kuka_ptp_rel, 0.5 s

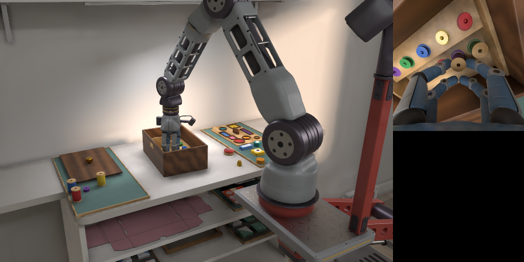R joints 71 29 117 1 34 -128, 461 -458 53, 1 0 -100, 55 83 0, 23, tips 19 -19 147, 18 20 147, -18 9 143, -18 -9 143. Torso joints 359. Base. Camera 953 686 601, -43 -83 -35, -89 46 0

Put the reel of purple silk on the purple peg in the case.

PTP_REL {A1 0.01, A2 0.67, A3 0.09, A4 0.02, A5 -0.76, A6 -0.03}
GRIP(8.7)
SET_thumb({thumb_x -0.4, thumb_y -7.0, thumb_z 2.3})
SET_index({index_x 0.0, index_y 8.8, index_z 3.3})
SET_middle({middle_x 0.0, middle_y 8.7, middle_z 2.8})
SET_ring({ring_x 0.0, ring_y -7.9, ring_z 2.5})
